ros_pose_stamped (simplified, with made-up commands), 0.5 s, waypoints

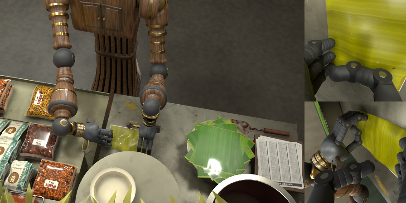R 663 165 1045, -18 90 -41, -5 -42 -91, 39, tips 0 17 125, 23 73 147, 0 74 147, -23 74 147. L 647 300 953, 36 0 -93, -93 1 -36, 0, tips 0 -22 110, 23 -38 146, 0 -39 147, -23 -39 147. Camera 1224 320 2410, -49 -1 -87, -15 99 7
right_pose: {position: {x: 0.6627, y: 0.1648, z: 1.0448}, orientation: {x: -0.838, y: -0.026, z: 0.088, w: 0.538}}
right_gripper: {position: 0.0389}
right_thumb: {thumb_x: 0.0000, thumb_y: 0.0170, thumb_z: 0.1247}
right_index: {index_x: 0.0230, index_y: 0.0733, index_z: 0.1469}
right_middle: {middle_x: 0.0000, middle_y: 0.0736, middle_z: 0.1468}
right_ring: {ring_x: -0.0230, ring_y: 0.0736, ring_z: 0.1467}
left_pose: {position: {x: 0.6466, y: 0.2995, z: 0.9528}, orientation: {x: -0.692, y: 0.698, z: -0.130, w: 0.129}}
left_gripper: {position: 0.0000}
left_thumb: {thumb_x: 0.0000, thumb_y: -0.0222, thumb_z: 0.1102}
left_index: {index_x: 0.0230, index_y: -0.0385, index_z: 0.1463}
left_middle: {middle_x: 0.0000, middle_y: -0.0389, middle_z: 0.1465}
left_ring: {ring_x: -0.0230, ring_y: -0.0392, ring_z: 0.1467}

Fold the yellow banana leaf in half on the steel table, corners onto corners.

right_pose: {position: {x: 0.6649, y: 0.1602, z: 1.0383}, orientation: {x: -0.844, y: -0.027, z: 0.090, w: 0.528}}
right_gripper: {position: 0.0387}
right_thumb: {thumb_x: 0.0000, thumb_y: 0.0169, thumb_z: 0.1244}
right_index: {index_x: 0.0230, index_y: 0.0736, index_z: 0.1468}
left_pose: {position: {x: 0.6479, y: 0.2999, z: 0.9512}, orientation: {x: -0.692, y: 0.698, z: -0.131, w: 0.129}}
left_gripper: {position: 0.0010}
left_thumb: {thumb_x: 0.0000, thumb_y: -0.0218, thumb_z: 0.1092}
left_index: {index_x: 0.0230, index_y: -0.0379, index_z: 0.1471}
left_middle: {middle_x: 0.0000, middle_y: -0.0376, middle_z: 0.1467}
left_ring: {ring_x: -0.0230, ring_y: -0.0380, ring_z: 0.1469}
